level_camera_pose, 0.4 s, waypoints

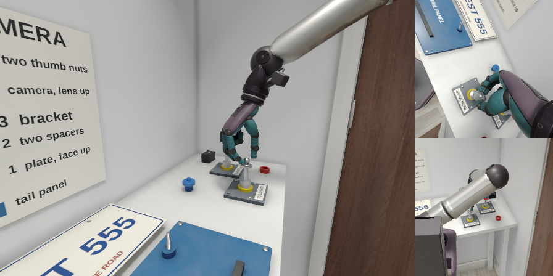R 102 156 479, 31 95 5, -94 31 -14, 20, tips 15 29 124, 24 64 125, 6 64 125, -10 40 66, -21 39 59. Base. Camera 259, 0 22 98, 100 -1 0
R526539370531595505406531486020t500500500i500500500m500500500r500500500l500500500 B500500500

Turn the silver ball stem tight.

R526539369512595529462531413020t500501500 B499500500
